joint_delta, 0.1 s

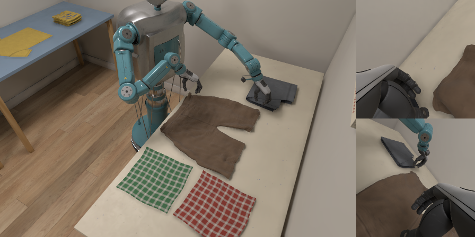R joints 52 34 -56 134 39 -90 41, 396 -68 951, -1 0 -100, 82 58 0, 46, tips 15 16 124, 21 77 126, 4 78 125. L joints 66 26 -60 59 37 -56 39, 678 238 850, 0 -1 -100, -100 -8 0, 31, tips 15 -24 124, 21 -70 125, 4 -70 125. Torso joints 308. Base. Camera 1136 -929 1852, -49 51 -71, 71 70 0

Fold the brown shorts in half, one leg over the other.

R473457448500425496520501t500499500i500500500m500500500 L500482497483472495533500t500500500i500500500m500499500 B500500500
